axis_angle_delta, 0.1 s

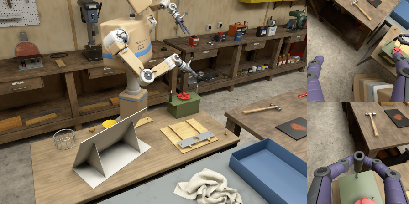R 489 80 273, 68 45 -58, 56 -83 0, 12, tips 0 -13 146, 0 15 146. L 294 429 496, 65 -19 -73, -2 -97 24, 126, tips 0 75 146, 0 -74 147. Base. Camera 755 -1467 924, -32 81 -49, 93 37 1

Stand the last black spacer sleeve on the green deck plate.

right position: 0.0 0.2 -1.1; gripper: 0.0; thumb: 0.0 1.5 -0.6; index: 0.0 -2.3 -1.1
left position: 0.0 0.0 0.0
base: 0.0 0.0 0.0
